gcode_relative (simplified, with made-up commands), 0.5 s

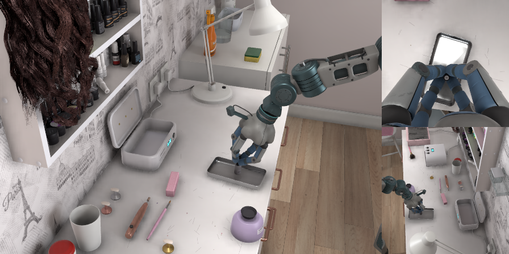R 529 373 822, 24 31 -92, 18 -95 -27, 8, tips 0 -11 158, 13 0 158, 0 16 159, -14 0 157. Camera -322 1008 1612, 74 -40 -54, -48 -88 1

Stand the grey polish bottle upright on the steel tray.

G91 G1 X-0.7 Y0.3 Z-7.7 A0.0 B0.0 C0.0 S0.0
